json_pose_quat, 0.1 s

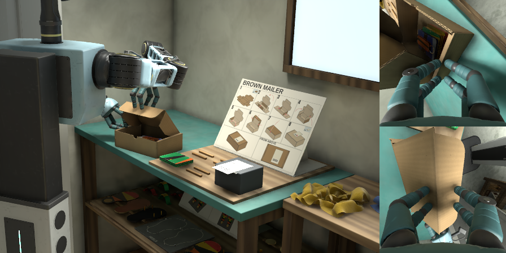R 533 -75 1034, -21 7 -98, -93 30 22, 44, tips 18 -32 130, 19 28 130, -19 29 131, -19 -29 130. L 595 43 922, 8 -70 -71, -9 70 -71, 5, tips 19 11 131, 19 -10 131, -19 -10 131, -19 10 131. Base. Camera -1336 -968 1561, 90 34 -28, 35 -93 2
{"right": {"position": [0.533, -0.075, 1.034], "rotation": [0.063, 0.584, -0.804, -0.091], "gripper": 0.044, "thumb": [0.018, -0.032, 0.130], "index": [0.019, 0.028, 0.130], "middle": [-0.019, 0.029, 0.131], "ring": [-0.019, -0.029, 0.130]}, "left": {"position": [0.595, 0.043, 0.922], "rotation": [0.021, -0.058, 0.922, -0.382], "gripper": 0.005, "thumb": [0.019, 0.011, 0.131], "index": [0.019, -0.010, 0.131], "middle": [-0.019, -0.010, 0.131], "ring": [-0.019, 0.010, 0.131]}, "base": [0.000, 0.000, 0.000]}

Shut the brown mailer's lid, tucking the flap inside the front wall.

{"right": {"position": [0.537, -0.076, 1.022], "rotation": [0.024, 0.587, -0.808, -0.035], "gripper": 0.050, "thumb": [0.018, -0.033, 0.131], "index": [0.019, 0.032, 0.131], "middle": [-0.019, 0.032, 0.132], "ring": [-0.019, -0.032, 0.131]}, "left": {"position": [0.595, 0.044, 0.911], "rotation": [0.023, -0.057, 0.925, -0.375], "gripper": 0.000, "index": [0.019, 0.011, 0.122], "middle": [-0.019, -0.011, 0.131], "ring": [-0.019, 0.011, 0.131]}}
